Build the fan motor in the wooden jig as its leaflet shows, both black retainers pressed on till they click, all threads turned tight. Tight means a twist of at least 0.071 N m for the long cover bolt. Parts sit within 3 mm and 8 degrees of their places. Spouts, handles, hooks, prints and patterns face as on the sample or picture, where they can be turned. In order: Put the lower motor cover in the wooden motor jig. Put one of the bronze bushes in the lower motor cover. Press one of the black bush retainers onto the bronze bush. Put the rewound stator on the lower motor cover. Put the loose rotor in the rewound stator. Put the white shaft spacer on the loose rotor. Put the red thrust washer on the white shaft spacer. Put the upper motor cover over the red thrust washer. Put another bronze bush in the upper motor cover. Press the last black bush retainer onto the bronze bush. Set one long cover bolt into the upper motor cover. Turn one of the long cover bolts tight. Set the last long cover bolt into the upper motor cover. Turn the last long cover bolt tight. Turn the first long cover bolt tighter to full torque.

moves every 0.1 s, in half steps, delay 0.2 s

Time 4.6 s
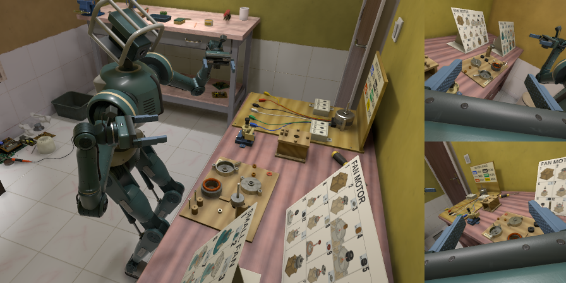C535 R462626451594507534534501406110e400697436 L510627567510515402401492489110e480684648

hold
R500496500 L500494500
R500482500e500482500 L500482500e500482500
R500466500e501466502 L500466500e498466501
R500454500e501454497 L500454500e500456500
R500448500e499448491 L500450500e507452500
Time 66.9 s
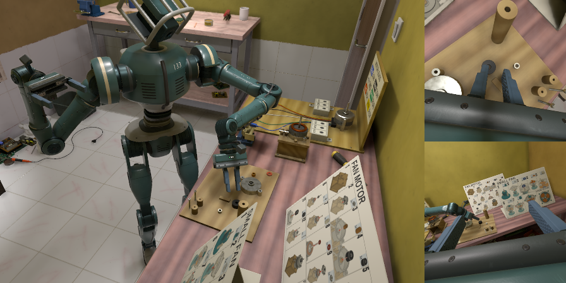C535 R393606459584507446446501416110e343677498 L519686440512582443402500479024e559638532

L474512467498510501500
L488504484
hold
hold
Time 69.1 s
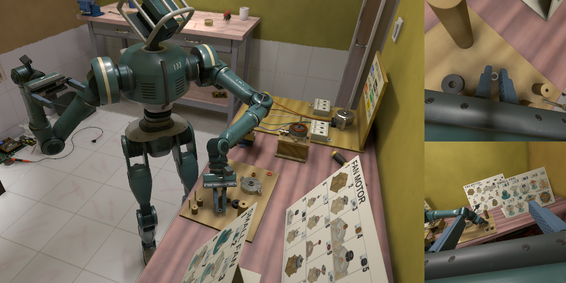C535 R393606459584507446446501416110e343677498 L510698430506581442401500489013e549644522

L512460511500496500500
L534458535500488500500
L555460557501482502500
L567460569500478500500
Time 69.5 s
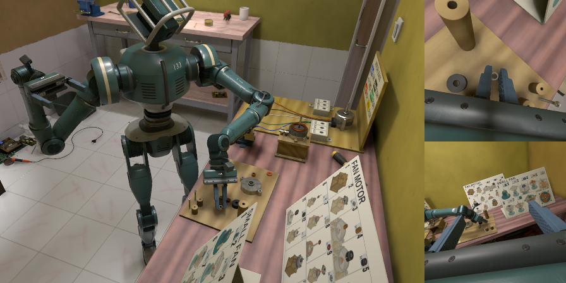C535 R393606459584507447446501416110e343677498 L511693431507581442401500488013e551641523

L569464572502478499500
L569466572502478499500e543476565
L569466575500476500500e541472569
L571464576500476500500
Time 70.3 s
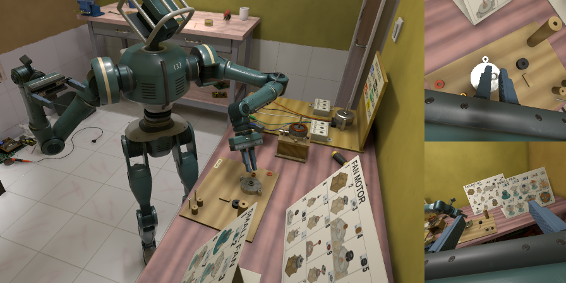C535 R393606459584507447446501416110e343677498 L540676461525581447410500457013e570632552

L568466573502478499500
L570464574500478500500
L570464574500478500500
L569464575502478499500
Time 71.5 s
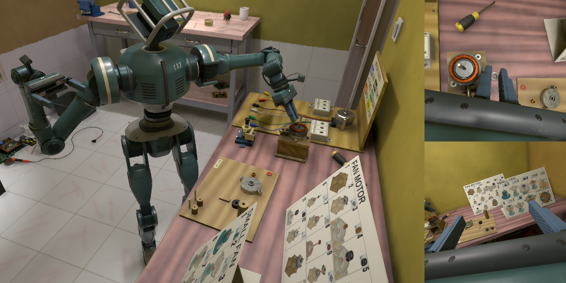C535 R393606459584507447446501416110e343677498 L588651514548581467445499417013e567623606

L522506524500492500500
L508506509500496500500
hold
L500500500
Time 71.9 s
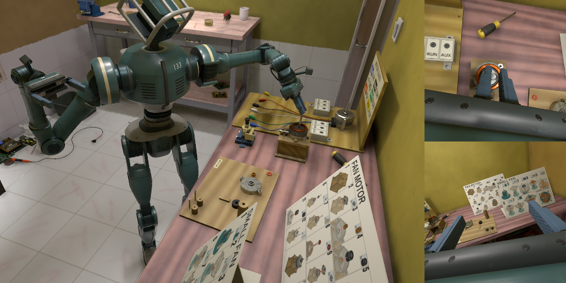C535 R393606459584507447446501416110e343677498 L595651522551581472452500412013e565622610

hold
L500502500
L501506497
L501510497
L502512499
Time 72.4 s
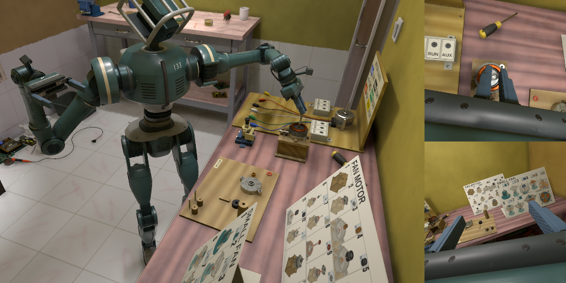C535 R393606459584507447446501416110e343677498 L595652522551581472452500412013e565622611

L500516500
L500524500
L500528500
L500530500
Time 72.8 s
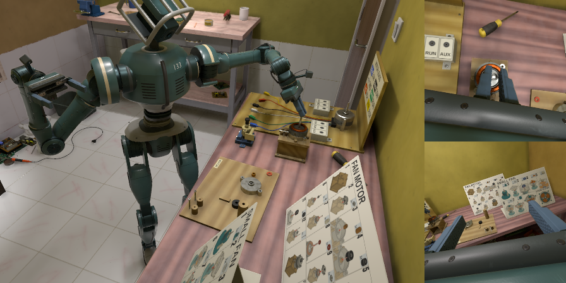C535 R393606459584507446446501416110e343677498 L595655522551581472452500412013e565622611

L500530500
L500530500
L500530500
L500532500
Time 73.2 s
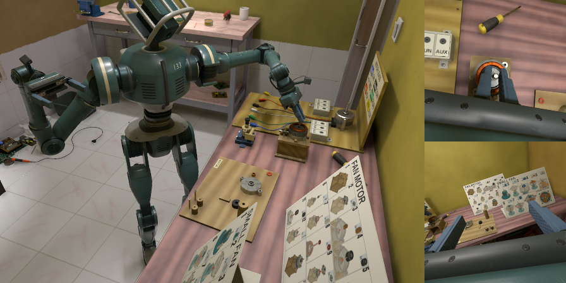C535 R393606459584507447446501416110e343677498 L595661522551581472452500412013e564622612

L500526500
L500516500
L500508500
hold
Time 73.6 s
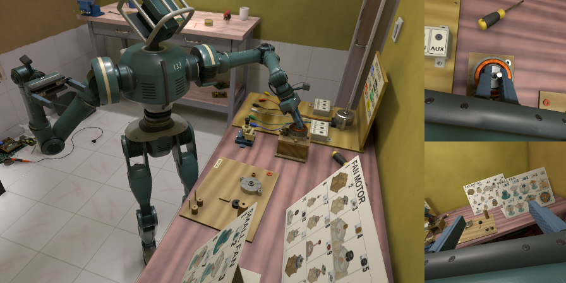C535 R393606459584507447446501416110e343677498 L595667522551581472452500412013e564622612

L500504500501500502500
hold
hold
L500500500500500500500
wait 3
L500500500500500500505
hold
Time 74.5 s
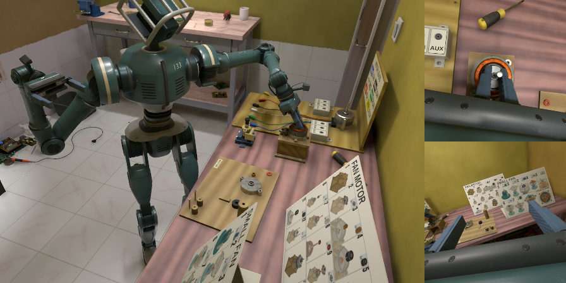C535 R393606459584507446446501416110e343677498 L595667522551581472452500412013e564622612

hold
hold
hold
L498492501
L495484503
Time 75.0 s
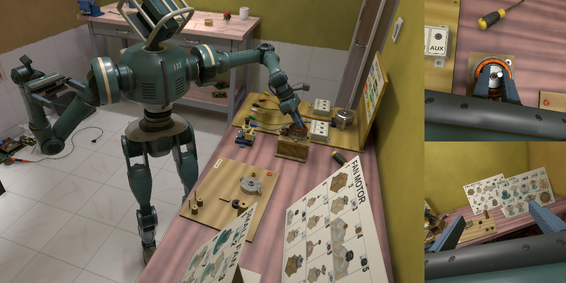C535 R393606459584507446446501416110e343677498 L595667522551581472452500412018e564622612

L485470510501500502500
L475462513
L475466513
L479474511
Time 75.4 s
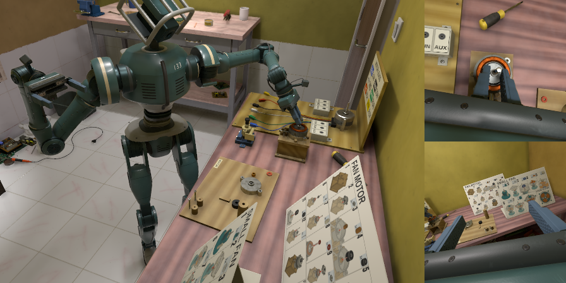C535 R393606459584507446446501416110e343677498 L593662523551582472452500412018e564622613

hold
L498498501
hold
hold
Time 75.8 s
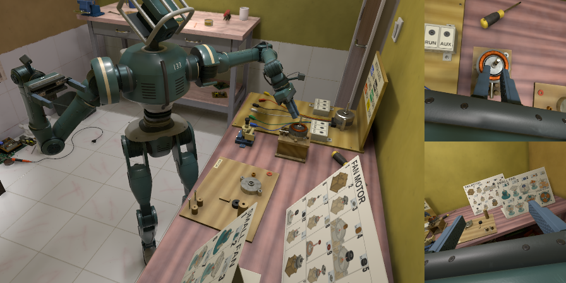C535 R393606459584507446446501416110e343677498 L589658525551582472452500412018e563621615

Re509500506 L483510487500500500513e507490489
L463522471
L449532457
L441538447501500502500
L437542441
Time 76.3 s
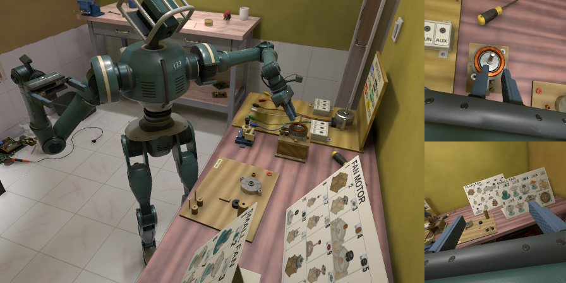C535 R393605459584506447446501416110e344677499 L585660522551582472452500412027e564620612

L441544436501498502500
L446544430501498502500
L452544424501500502500e515532396
L463544419501500502500e506528397
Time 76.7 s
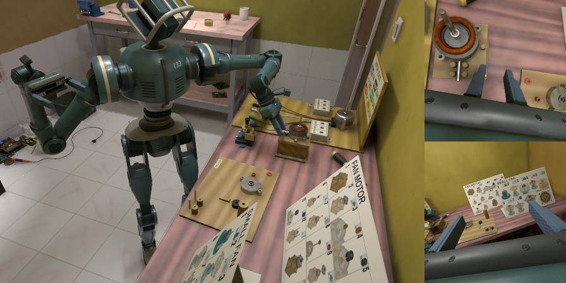C535 R393606459584507446446501416110e344677499 L572669509550582473453500412031e571626594

L474544417501500502500
L482550424499500503500
L487556435499500503500
L492552458
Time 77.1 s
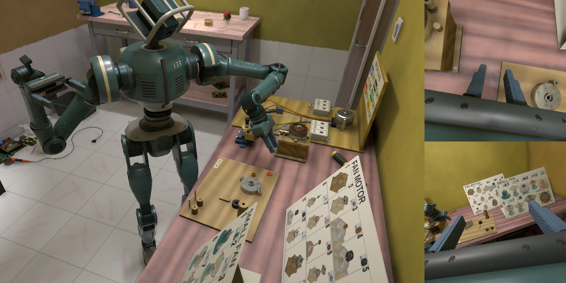C535 R393606459584507446446501416110e344677499 L564679492549583474453500412031e573633571

L496540479
L498522494
hold
hold
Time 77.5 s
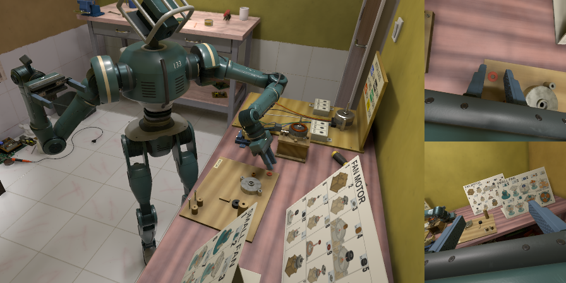C535 R393606459584507446446502416110e344677499 L562690482549584475454500411031e571639561

hold
L500522500501500502500
L500540500
L500536500
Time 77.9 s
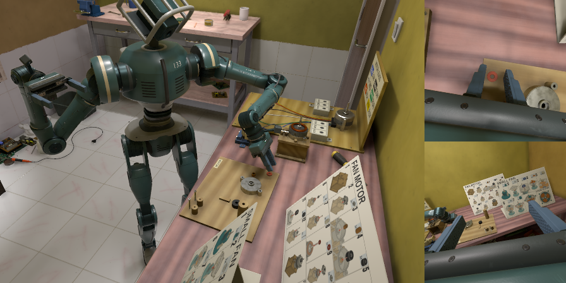C535 R393606459584507447446501416110e344677499 L562692482548584474453500412031e571639561

L501522502
L500512500
L500504500
hold
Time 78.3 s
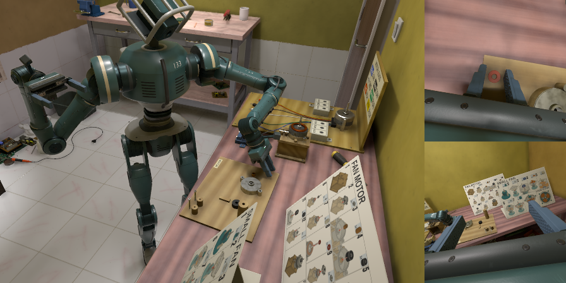C535 R393606459584507447446501416110e344677499 L562699482548584475453500412031e570642561

hold
L500500500500500500488
hold
hold
hold
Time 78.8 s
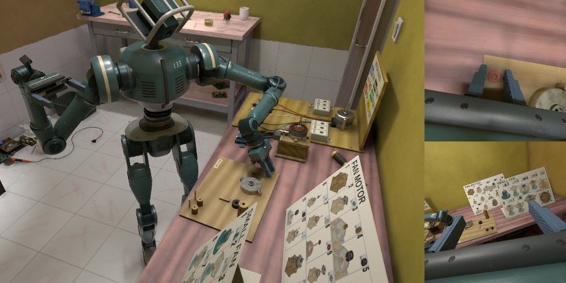C535 R393606459584507447446501416110e344677499 L562699482548584475453500412021e570642561

L500490500
L498470501
L504446507
L514424515e512464523
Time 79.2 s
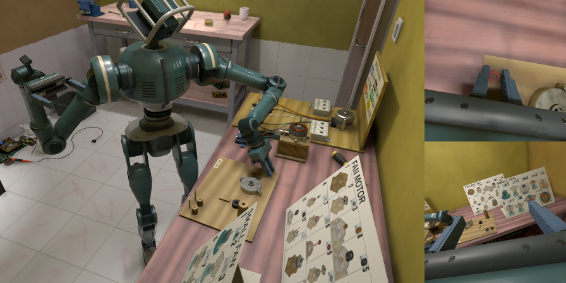C535 R393606459584507447446501416110e344677499 L562698482548584475453500412021e570642561

L526416531500502500500e513456539
L540422548e512456561
L550430561
L554432563
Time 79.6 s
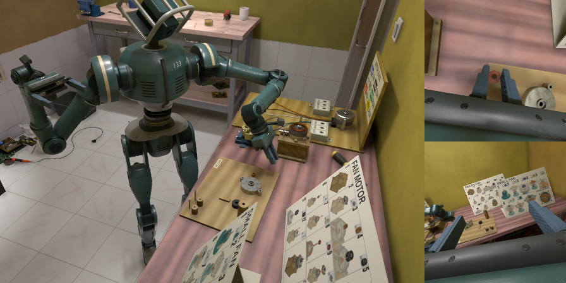C535 R393606459584507447446501416110e344677499 L565683485548584474453500412021e572635566

L555434565
L555436565
L555436565
L555436565
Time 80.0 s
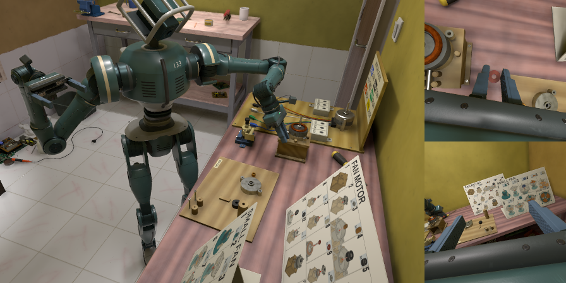C535 R393606459584507447446501416110e344677499 L576667499548584474453499412021e573627584

L555440565
L552452564
L544474550
L529504531
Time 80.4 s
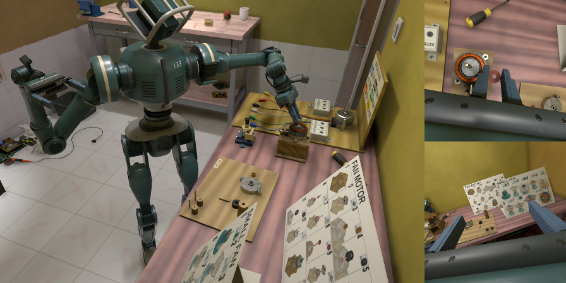C535 R393606459584507447446501416110e344677499 L588653514547584474453499412021e569622601

L514518515
hold
L500502500
L500500500500502500500
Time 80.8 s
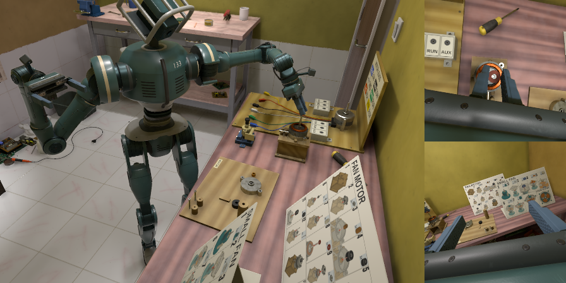C535 R393606459584507447446501416110e344677499 L595652522547584474453500412021e566621609

hold
hold
L500504500
L500508500
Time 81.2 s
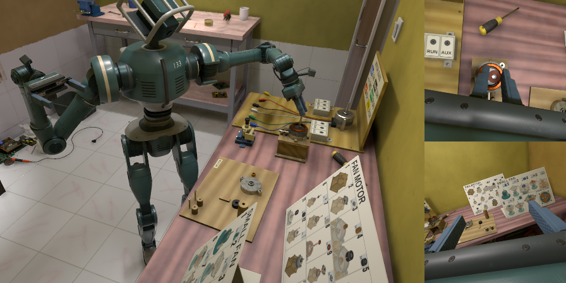C535 R393606459584507447446501416110e344677499 L595652522547584474452500412021e566620610

L500512500
L500516500
L500522500
L500528500
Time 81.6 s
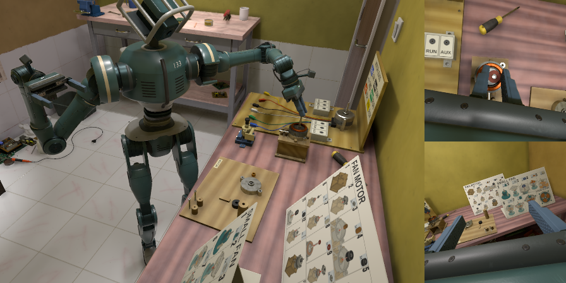C535 R393606459584507447446501416110e344677499 L595654522547584474452500412021e565620610

L500532500
L500532500
L500532500
L500530500
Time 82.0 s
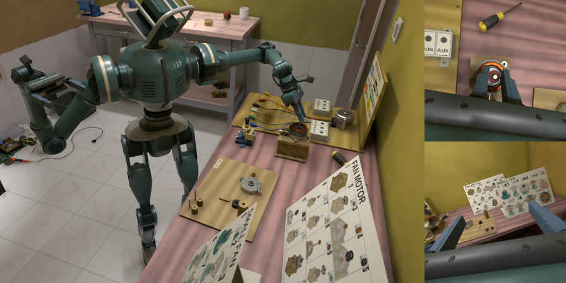C535 R393606459584507447446501416110e344677499 L595659522547584474452500412021e565620611

L500522500
L500512500
hold
hold
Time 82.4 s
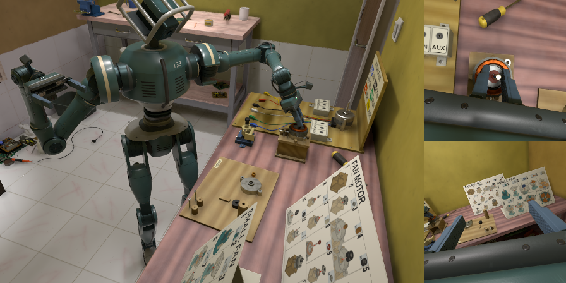C535 R393606459584507447446501416110e344677499 L595666522547584474452500412021e565620611

hold
L500502500500498500540
L500502500500498500540
L500500500500500500540
